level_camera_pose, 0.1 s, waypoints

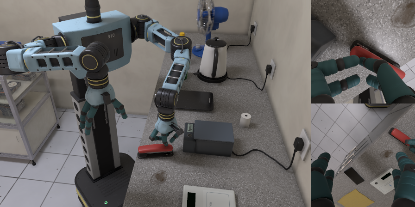R -167 550 695, 0 100 0, 80 0 60, 112, tips 19 -66 131, 19 66 131, -19 66 131, -19 -66 131. L 38 776 828, 0 100 0, -80 0 -60, 0, tips 1 -2 132, 19 -13 106, -19 -13 106, -19 13 106. Camera 837, 0 57 82, 100 0 0
R458637424500600500580500560112t500500500i500500500m500500500r500500500 L509694457500600500420500440000t500500500i500500500m500500500r500500500

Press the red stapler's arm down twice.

R458638424500600500580500560112 L509697457500600500420500440000t500502499m500499500r500501501
